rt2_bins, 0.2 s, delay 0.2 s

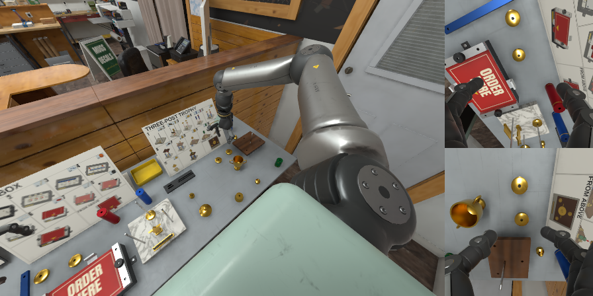R 548 -416 172, -1 0 -100, 99 10 -1, 56, tips 0 -38 144, 23 101 131, 0 36 147, -23 102 129. L 526 375 221, -1 0 -100, 90 -45 -1, 96, tips 0 59 146, 23 -103 129, 0 -54 147, -23 -103 129. Base. Camera 116 -50 733, 51 -42 -75, -63 -77 0

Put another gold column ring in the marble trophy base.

0 128 128 128 128 128 128 141 128 128 128 128 128 128 128 128 128 128 128 128 127 124 110 128 129 195 103 128 124 128 128 128 128 128 128 128 128 128 128 128 128 128
